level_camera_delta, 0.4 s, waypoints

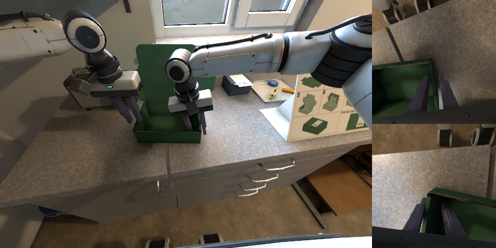R 46 384 318, 23 97 2, -97 23 -1, 38. L -181 319 323, 5 99 9, -100 5 1, 24. Base. Head -5 47. Camera 409, 0 73 68, 100 0 0

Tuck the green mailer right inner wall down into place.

R504500498509499501462 L560480520494501474486 B500500500
